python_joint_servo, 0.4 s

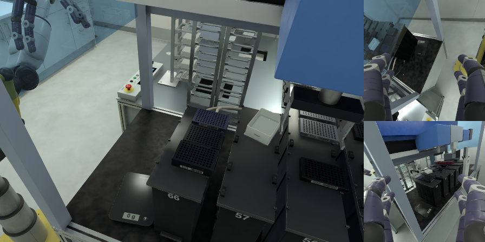R joints 72 56 -9 129 -90 68 -54, 567 -274 555, 68 73 -7, 71 -68 -18, 202, tips 29 -117 235, 29 116 235, -29 116 235, -29 -116 235. L joints 24 125 40 118 -30 76 -112, 350 304 536, 53 -43 -73, -84 -37 -40, 202, tips 30 117 235, 29 -117 234, -29 -117 234, -29 117 234. Torso joints 520. Camera 1040 -391 902, -20 73 -66, 95 30 5
right.servo_j([1.252, 0.977, -0.159, 2.246, -1.578, 1.182, -0.950])
right.gripper.move(0.202)
right.move_thumb(0.029, -0.117, 0.235)
right.move_index(0.029, 0.116, 0.235)
right.move_middle(-0.029, 0.116, 0.235)
right.move_ring(-0.029, -0.116, 0.235)
left.servo_j([0.425, 2.176, 0.704, 2.055, -0.531, 1.319, -1.962])
left.gripper.move(0.202)
left.move_thumb(0.030, 0.117, 0.235)
left.move_index(0.029, -0.117, 0.234)
left.move_middle(-0.029, -0.117, 0.234)
left.move_ring(-0.029, 0.117, 0.234)
torso.move(0.520)

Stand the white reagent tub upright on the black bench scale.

right.servo_j([1.244, 0.998, -0.170, 2.250, -1.570, 1.157, -0.954])
left.servo_j([0.449, 2.124, 0.671, 2.153, -0.570, 1.279, -1.928])
torso.move(0.561)
